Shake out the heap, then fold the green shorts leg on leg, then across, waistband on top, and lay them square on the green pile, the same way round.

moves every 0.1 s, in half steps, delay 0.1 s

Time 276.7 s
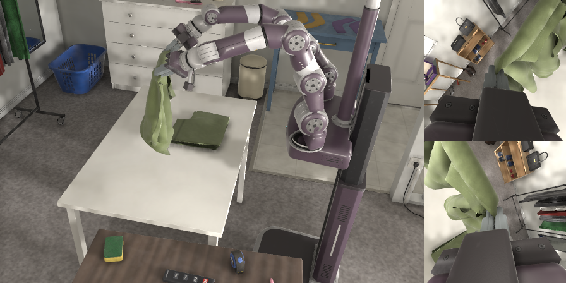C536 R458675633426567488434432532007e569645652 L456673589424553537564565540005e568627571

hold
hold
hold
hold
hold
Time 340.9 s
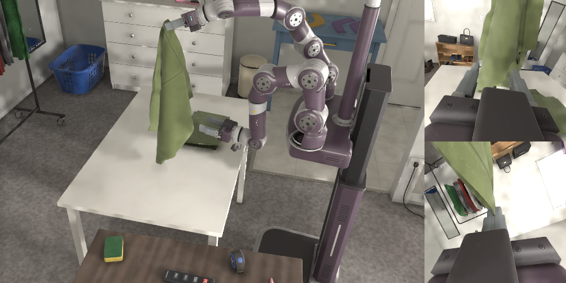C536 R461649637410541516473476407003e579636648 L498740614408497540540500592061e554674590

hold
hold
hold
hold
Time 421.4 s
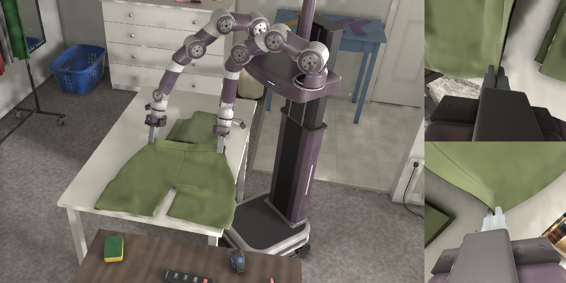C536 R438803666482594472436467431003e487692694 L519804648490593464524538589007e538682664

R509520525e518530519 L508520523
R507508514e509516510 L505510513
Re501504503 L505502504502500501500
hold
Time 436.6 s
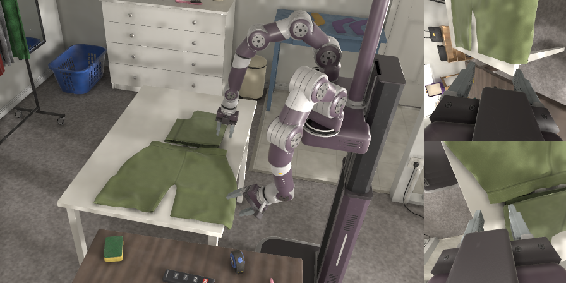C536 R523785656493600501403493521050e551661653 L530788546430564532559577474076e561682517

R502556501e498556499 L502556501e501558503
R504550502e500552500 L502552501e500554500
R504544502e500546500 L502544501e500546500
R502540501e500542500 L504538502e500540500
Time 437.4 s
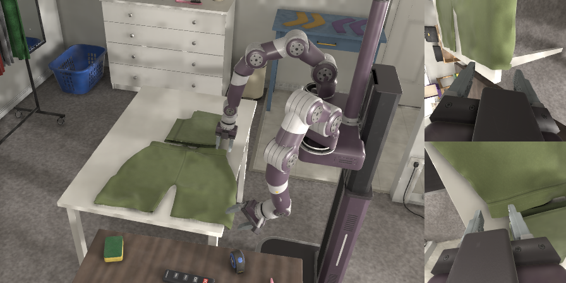C536 R524805656493600501403493521050e550680653 L530807546430564532559577474076e561702517

L502504501
hold
hold
Re500504500 Le500502500
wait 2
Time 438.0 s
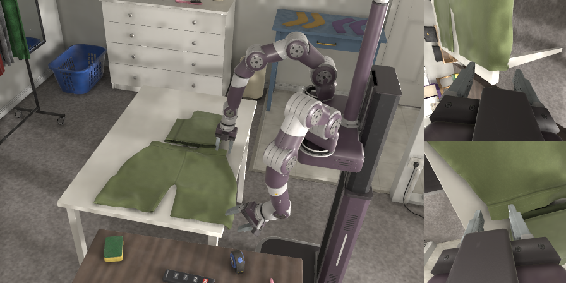C536 R523806656493600501403493521050e551683653 L530809546430564532559577474076e560704517

R501504503 L501506503499500502500
R503508503 L500516504
R502512505 L500522504
R502512505 L498520504
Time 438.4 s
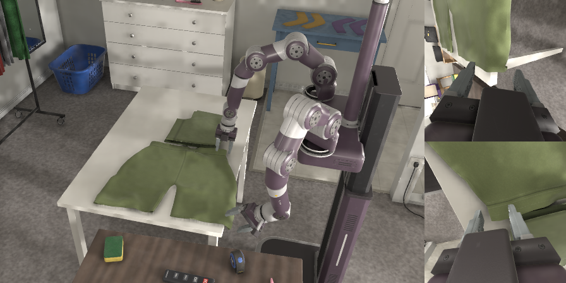C536 R524807656493600501403493521050e551684653 L530811547430564532558577474076e560706517

R500510504 L498520504
R501508503 L500518504497502501500
R501508503 L496512505
R502506501 L490502509500500500500
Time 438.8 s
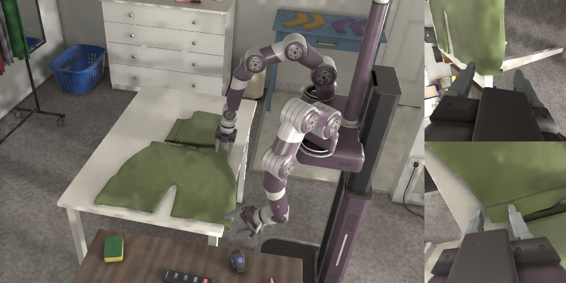C536 R523810657493600501403493521050e550686654 L530816547430564532558577473076e560711518

R502506501 L485498509
R502506501 L485496509
R501504503 L485496509
R502504501 L488496508
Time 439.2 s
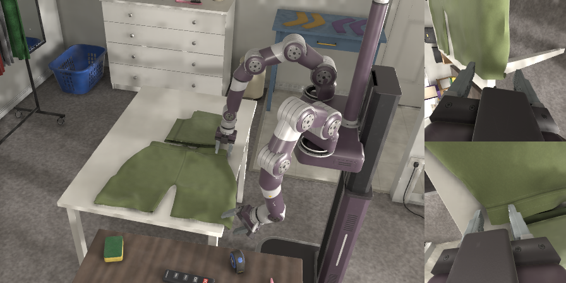C536 R523811657493600501403493521050e550688654 L526816549430564532558577473076e557711521

L493498506
hold
hold
L502498501500500500464
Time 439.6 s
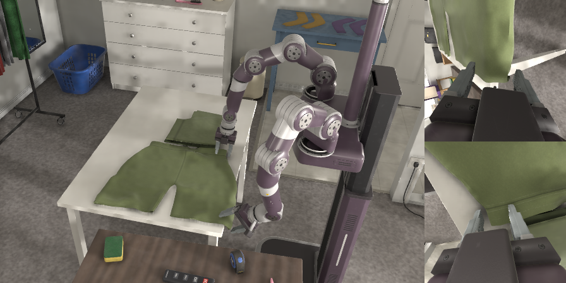C536 R523812657493600501403493521050e550688654 L525816550430564532558577473076e555711524

hold
R502498501501500498500 L502498501
hold
hold
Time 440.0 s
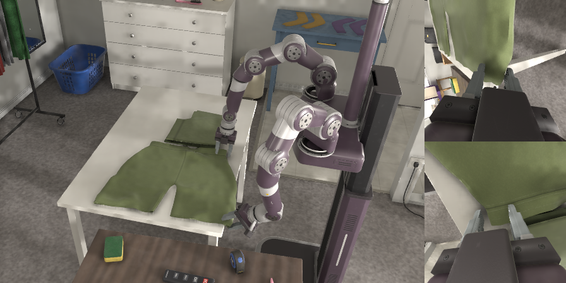C536 R523812657494600502402494521050e550688654 L525816550430564532558577473040e555711524

hold
L502496501
hold
L502496501500500500490
L502496501500500500490
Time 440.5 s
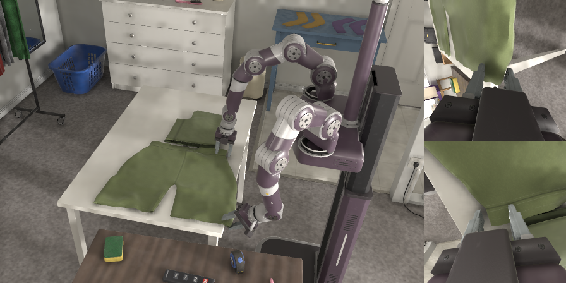C536 R523812657494600502402494521050e550688653 L525815550430564532558577473040e555710524

L502494501499500502490
L502494501499500502490
L503494499500500500490
L503494499500500500490
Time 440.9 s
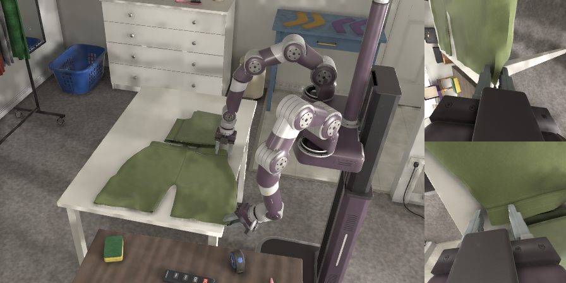C536 R523812657494600502402494521050e550688653 L525814550430564532558577473016e555710524

L502494501500500500492
L501496503500500500495
hold
L502500501
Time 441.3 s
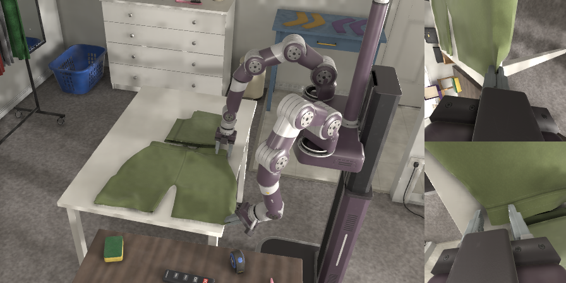C536 R524812657494600502402494521050e550688653 L525814550430564532558577473005e555709523

hold
hold
L502500501500500500490
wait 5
R502500501
R502502501
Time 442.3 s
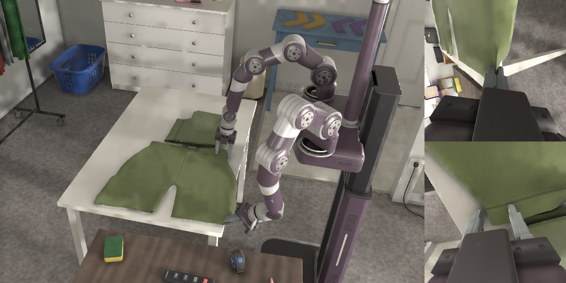C536 R523812657494600502402494521050e550688653 L525814550430564532558577473005e555709523

R502502501
R502502501
R502504501
hold
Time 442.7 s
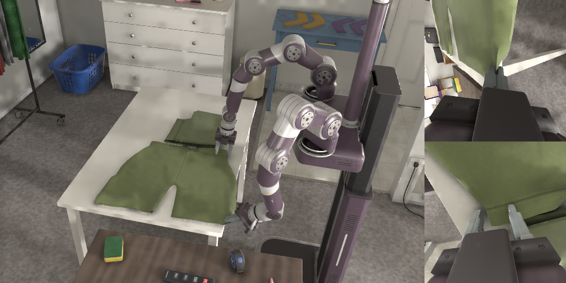C536 R524813657494600502402494521050e550689653 L525814550430564532558577473005e555709523

R500504500
hold
hold
R501500503
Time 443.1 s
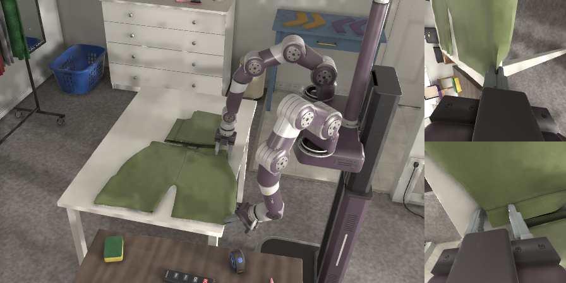C536 R523813657494600502402494521050e550690653 L525814550430564532558577473005e555709523

R501502503
hold
R502502501500500500495
R499502502
R498502504500502500492
R497500503
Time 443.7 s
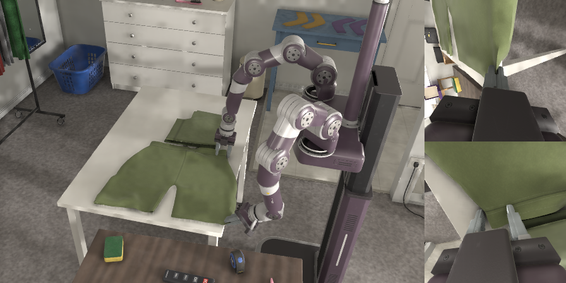C536 R523814657494600502402493521040e550690653 L525814550430564532558577473005e555709523

R499500502500500500495
R497502501
R497502501500500500495
R497502503
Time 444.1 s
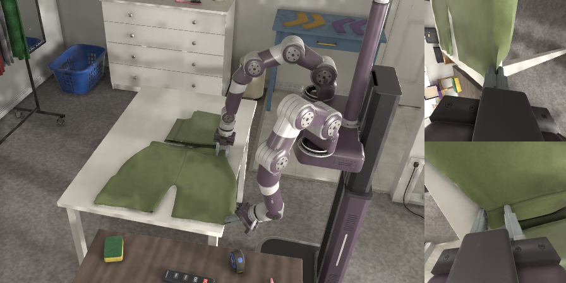C536 R522814657493600502403493521030e550691654 L525814550430564532558577473005e555709523

R497500503500500500495
R497502503
R497502503500500500495
R497502503
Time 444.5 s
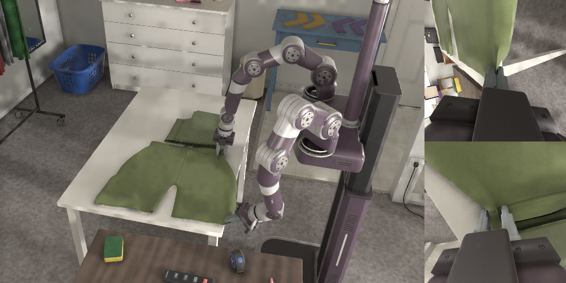C536 R521814657494600502403493521021e549691654 L525814550430564532558577473005e555709523

R497502503500500500494
R497502503
R497502501500500500495
R497502503
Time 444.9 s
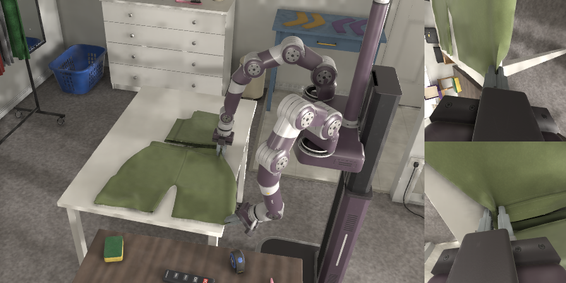C536 R520814657493600502403493521011e549691654 L525814550430564532558577473005e555709523

R497502501500500500497
R497502503
R497502503
R497502503
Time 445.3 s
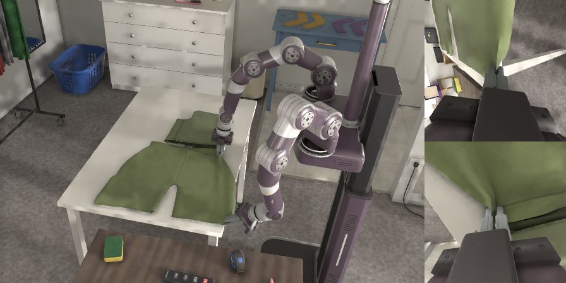C536 R520814658494600502403493521008e549692654 L525814550430564532558577473005e555709523

hold
hold
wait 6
R499502502499500502497
R499502502499500502497
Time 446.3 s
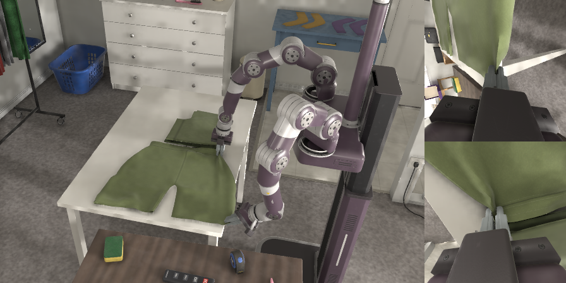C536 R519814658494600502403494521008e549692654 L525814550430564532558577473005e555709523

hold
R499502502500500500497
hold
hold
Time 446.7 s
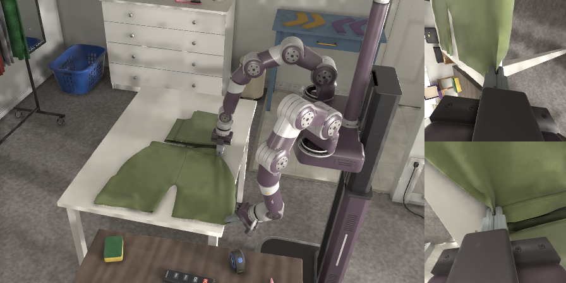C536 R519814658494600502403493521004e549692654 L525814550430564532558577473005e555709523

hold
R499500502
R499498502
hold
R501496503
hold
R501496503
hold
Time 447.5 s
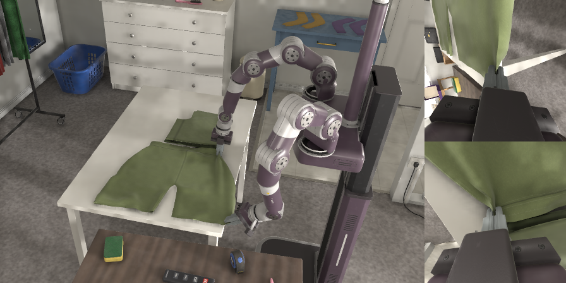C536 R519813658493600502403493521004e549691654 L525814550430564532558577473005e555709523

hold
hold
R502492501 L502488501496498498500
R502484501 L499476502491494496500
R499474502501500503500 L497460501486492496500
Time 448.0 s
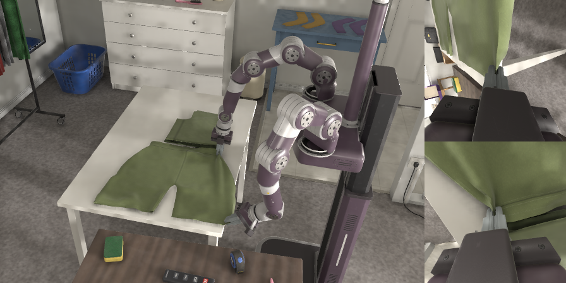C536 R519813658493600502403493521004e549691654 L525813550430564531558577473005e555708524

R499470502 L497448503485490496500
R499466502501500503500 L493442501485490496500
R497464503501500503500 L490442502485490494500
R495464502 L488444502487490494500
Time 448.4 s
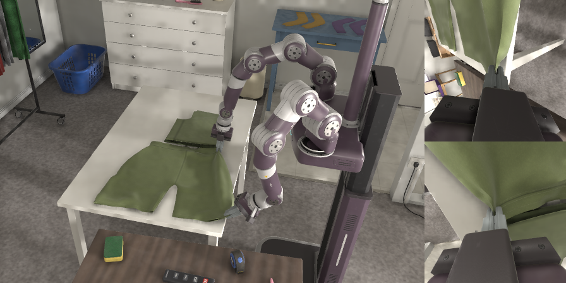C536 R518807658492600502403491521004e550685654 L524803550431570520563571469005e551695532

R493466501501500503500 L486444503487492494500
R492466503 L483446504488492493500
R490466502501498503500 L481446505489492491500
R488468503 L478446506491492492500
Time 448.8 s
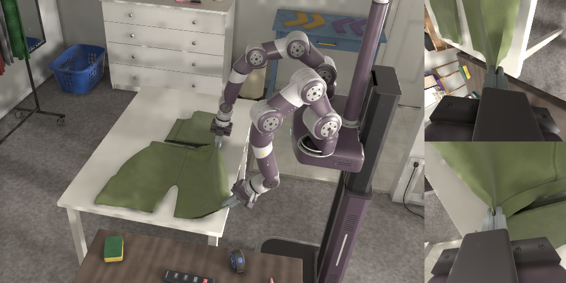C536 R516800658490599503403490521004e551679653 L521792550434574509569565467005e549681542

R486468503499500502500 L476448505491492492500
R485468504499500502500 L473450506491494490500
R485470504501500503500 L472452505494494489500
R483470504501500503500 L472452505498496490500
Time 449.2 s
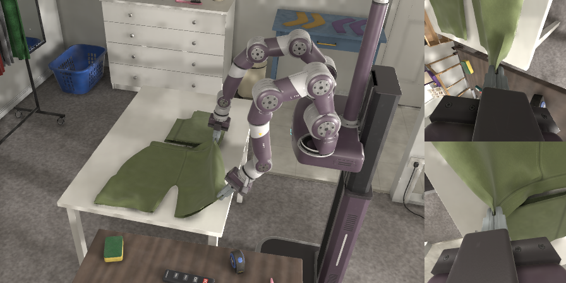C536 R513793659489599503403489521004e552674654 L516781551439579500574558466005e550666551

R481470503501500503500 L469454506502496490500
R481472505501500503500 L465456507504496491500
R478472506 L462456508502498490500
R478474506501498503500 L464458508502498490500
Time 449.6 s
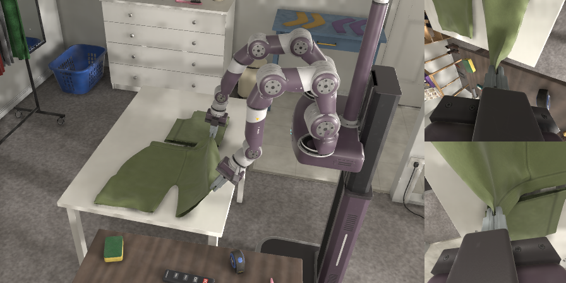C536 R509788659487599503403487520004e552670654 L509772552445583499579552469005e552655553

R478476506500498504500 L462458508504498491500
R476476505 L460462507504496491500
R476476505 L457464508502496490500
R473478506501500503500 L457466510502496490500
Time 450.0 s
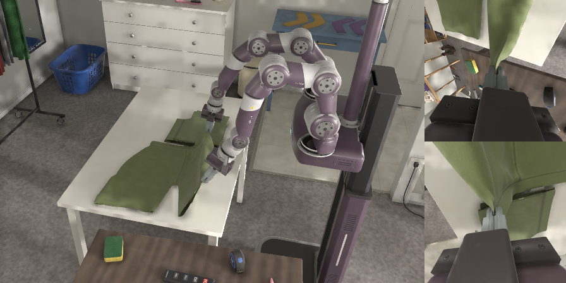C536 R504783660485599503403485520004e552668654 L500764554451587500583547471005e553648554

R473480508 L455468509502498490500
R473482506501500503500 L453470508502498490500
R473484506500500504500 L453472508502496490500
R476488505 L460478507503496493500
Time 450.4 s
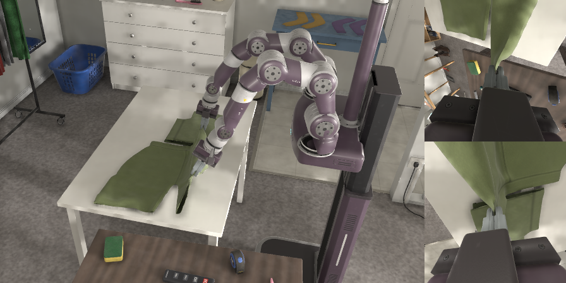C536 R498779662484599504403484520004e551668654 L490757556457590500587541474005e550645555

R481488505 L468484508502498494500
R485490504501498503500 L473484508500498496500
R483490504 L470484504500498496500
R476488505501500503500 L461486505499496493500
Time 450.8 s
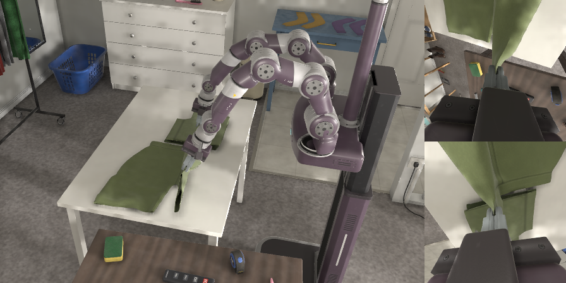C536 R493777662483598504403482519004e550669655 L482754558462593501590537476005e546644556

R469488506 L451486507501496492500
R468492508501500503500 L448486510502496490500
R468492508 L447488512502496490500
R470492509500500504500 L449488513501496492500
